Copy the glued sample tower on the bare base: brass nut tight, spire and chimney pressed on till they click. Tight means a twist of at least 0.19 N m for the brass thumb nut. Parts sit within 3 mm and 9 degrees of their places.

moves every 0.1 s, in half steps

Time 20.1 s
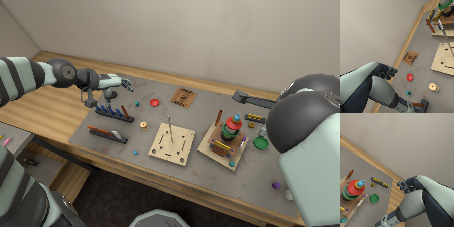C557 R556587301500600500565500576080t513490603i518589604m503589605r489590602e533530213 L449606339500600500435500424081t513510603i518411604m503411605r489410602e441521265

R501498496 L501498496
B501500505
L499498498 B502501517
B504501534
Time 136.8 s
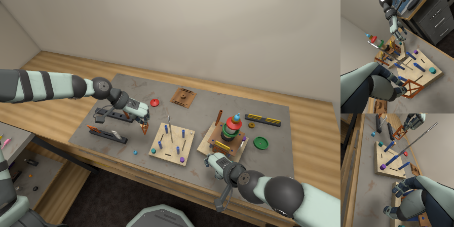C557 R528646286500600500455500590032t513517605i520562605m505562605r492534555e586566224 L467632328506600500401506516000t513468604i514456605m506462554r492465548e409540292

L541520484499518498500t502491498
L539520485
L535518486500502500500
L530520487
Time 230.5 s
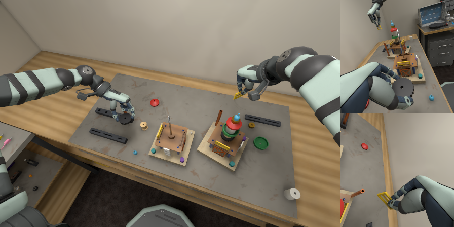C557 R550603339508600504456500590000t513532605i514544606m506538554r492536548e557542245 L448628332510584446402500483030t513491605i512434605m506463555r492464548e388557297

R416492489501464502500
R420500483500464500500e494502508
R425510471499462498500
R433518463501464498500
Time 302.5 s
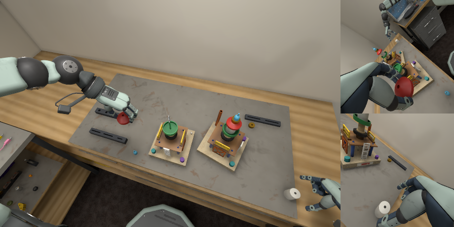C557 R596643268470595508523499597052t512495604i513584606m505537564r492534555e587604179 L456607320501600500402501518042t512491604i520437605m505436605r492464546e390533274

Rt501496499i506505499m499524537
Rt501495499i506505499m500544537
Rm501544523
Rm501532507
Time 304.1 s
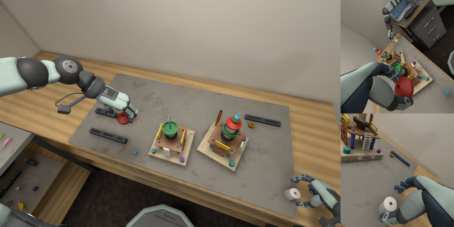C557 R595653270470595508523499597057t513505605i520574605m505575605r492534555e587605178 L456607320501600500402501518042t512491604i520437605m505436605r492464546e390533274

R497522497i500499500m500499500
R497518497t500504500i500496500m500498500r500500499
R498512499t500501500i500499500r500499500
Rt500499500m500499500
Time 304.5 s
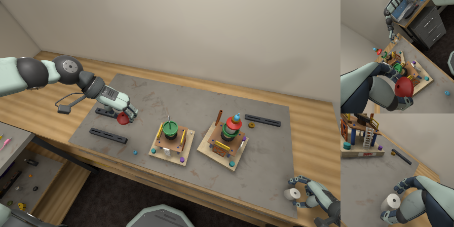C557 R595657270470595508523499597052t512507605i520571605m505573605r492534555e587606178 L456607320501600500402501518042t512491604i520437605m505436605r492464546e390533274

R498500499498500501500t500503500i500497500m500497500r499500500
Rt500501500i500499500m500499500
Rm500499500
R498498499m500499500
Rr501500501
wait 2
R496498501
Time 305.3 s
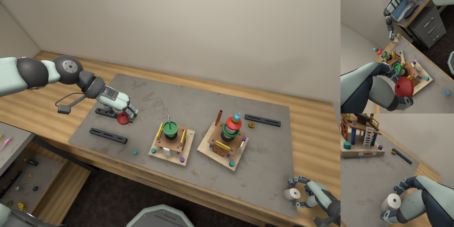C557 R595657270470595507523500597050t512508605i520570605m505571605r492534556e587605178 L456607320501600500402501518042t512491604i520437605m505436605r492464546e390533274

hold
hold
hold
R501498496
R502500493
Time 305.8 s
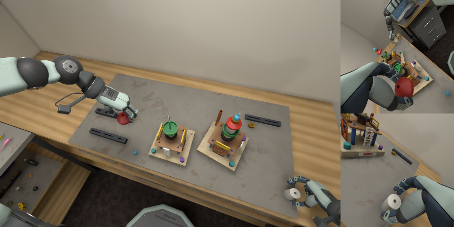C557 R595657270470595507523500597050t512508605i520570605m505571605r492534556e587605178 L456607320501600500402501518042t512491604i520437605m505436605r492464546e390533274

R503500495
R501500498
hold
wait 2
Rt500502500i500497500m500497500
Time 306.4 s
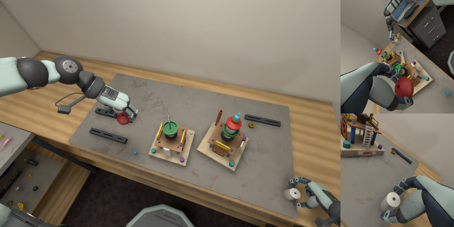C557 R596657269470595507523500597050t512508605i520570605m505570605r492534556e587605178 L456607320501600500402501518042t512491604i520437605m505436605r492464546e390533274

Rt500504500i500495500m500495500
Rm500495500
Rt500504500i500495500m500495500
Rt500504500i500495500m500495500
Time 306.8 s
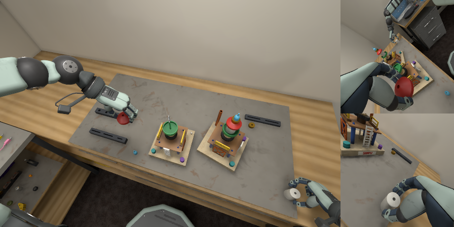C557 R596657269470595507523500597040t513512605i520564605m505564605r492534556e587605178 L456607320501600500402501518042t512491604i520437605m505436605r492464546e390533274

Rt500504500i500495500m500495500
Rt500504500i500495500m500495500
Rt500505500i500495500m500495500
Rt500505500i500495500m500495500
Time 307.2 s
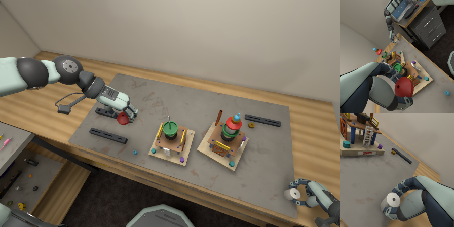C557 R596657269470595507523500597029t513516605i520558605m505558605r492534556e587605178 L456607320501600500402501518042t512491604i520437605m505436605r492464546e390533274

Rt500505500i500495500m500495500
Rt500502500i500499500m500499500
Rt500507499i500498499m500498499r500500499
Rt501512497i500496498m500497498r500500497
Rt501513497i499494498m500495498
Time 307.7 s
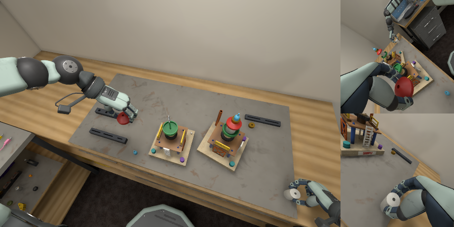C557 R596657269470595507523500597026t513518605i520557605m505557605r492534555e587605178 L456607320501600500402501518042t512491604i520437605m505436605r492464546e390533274

hold
Rt501512498i499493499m500493498r500500498
Rr500500498
Rr500500498
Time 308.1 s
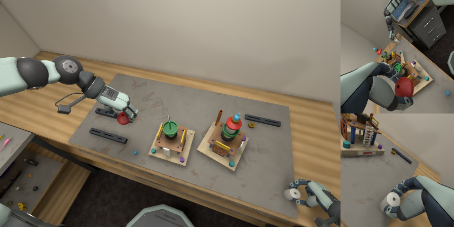C557 R596657269470595507523500597025t513518605i520556605m505557605r492534552e587605178 L456607320501600500402501518042t512491604i520437605m505436605r492464546e390533274

Rt501513497r500500498
R498496499
R498490499r500500498
R498484501
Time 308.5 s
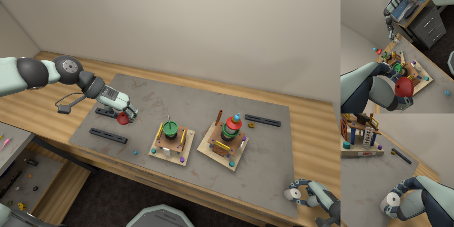C557 R596656269470595507523500597025t513519605i520556606m506557605r492534549e587605178 L456607320501600500402501518042t512491604i520437605m505436605r492464546e390533274

R498480499
R492474500r500501498
R484468501500498500500
R468456505500496500500
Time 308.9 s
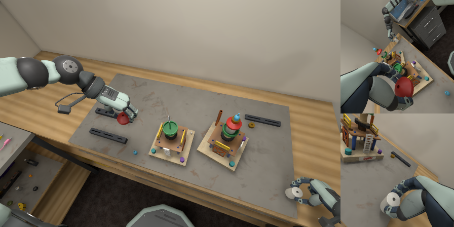C557 R594652270470595507523500597025t513519605i520556606m506557605r492535548e587605178 L456607320501600500402501518042t512491604i520437605m505436605r492464546e390533274

R451440510500492500500
R439430513502490499500r499501499
R435428514500490500500
R436430516500490500500
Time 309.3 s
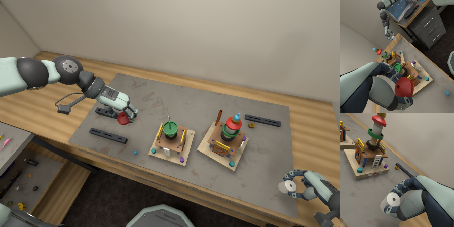C557 R582637273470595505516500599025t513519605i520556606m506557605r491536547e589601181 L456607320501600500402501518042t512491604i520437605m505436605r492464546e390533274

R436430516500488500500
R436434516500488500500
R437438518500490500500
R435442519500488500500
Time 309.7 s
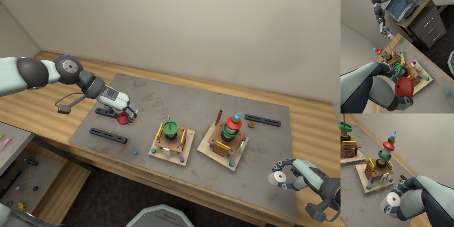C557 R569623277470595503508500600025t513519605i520556606m506557605r491536546e591591187 L456607320501600500402501518042t512491604i520437605m505436605r492464546e390533274

R433446519500486500500
R431448522500484500500
R429452527501482502500
R425458530501482502500
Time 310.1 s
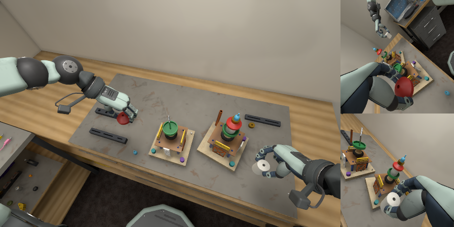C557 R554613282469595499496500600025t513519605i520556606m506557605r491536546e591578194 L456607320501600500402501518042t512491604i520437605m505436605r492464546e390532274

R424462532500482500500
R422462534500482500500
R421462535501484502500
R421462535502484501500
